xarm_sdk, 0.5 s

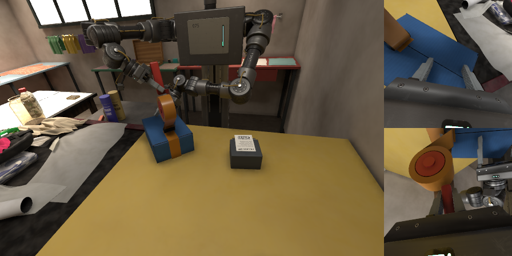R 506 -142 1101, -23 67 -70, -74 -59 -32, 22. L 425 -207 919, 67 -41 -62, -52 -85 0, 70. Base. Camera 1167 187 1366, -80 -25 -54, -25 97 -8
right.set_servo_cartesian([506.4, -141.7, 1101.4, -155.3, 39.4, -35.2])
right.set_gripper_position(168)
left.set_servo_cartesian([425.4, -207.2, 919.2, 179.9, -51.6, -31.5])
left.set_gripper_position(541)
base.move(0.0, 0.0, 0.0)

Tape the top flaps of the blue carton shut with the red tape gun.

right.set_servo_cartesian([489.8, -157.3, 1094.3, -153.2, 38.9, -33.9])
right.set_gripper_position(0)
left.set_servo_cartesian([427.5, -206.7, 910.3, 179.9, -50.6, -31.4])
base.move(-0.2, 0.0, 0.0)
